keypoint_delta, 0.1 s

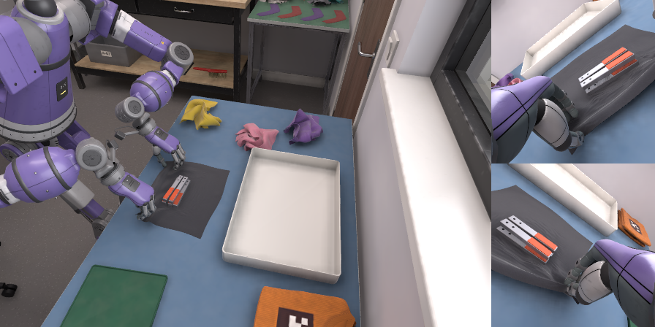R -271 724 555, -9 100 2, 97 9 -24, 0, tips 15 47 122, 23 55 126, 5 54 125, -13 48 122. L -235 747 761, 3 100 -1, -97 3 24, 25, tips 15 -28 124, 21 -67 124, 4 -68 125, -12 -66 122. Base. Camera 762, 2 69 72, 100 -3 0

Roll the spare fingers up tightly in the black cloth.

R500500500t505528484i496476488m500489494r500500500 L504502500510499497492499501t501495499i500501500m500502500r500501500 B500500500
